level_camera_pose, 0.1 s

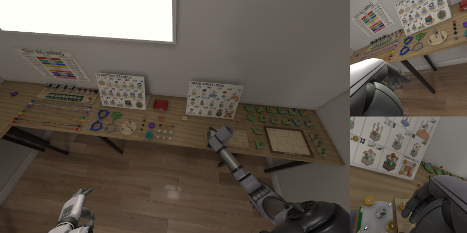R 322 825 367, 0 100 0, 65 0 76, 22, tips 15 28 124, 22 65 125, 5 65 125, -11 40 66, -27 37 60. L -381 690 -34, 0 100 0, 47 0 -88, 96, tips 15 12 123, 26 -105 124, 5 -106 125, -16 -106 122, -40 -102 103. Base. Head -28 58. Camera 961, 0 85 53, 100 0 0
R581706342500600500565500576022t500500500i500500500m500500500r500500500l500500500 L405672242500600500547500412096t500500500i500500500m500500500r500500500l500500500 B500500500 E500500

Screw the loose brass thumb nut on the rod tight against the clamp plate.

Rm500500501 L405673242
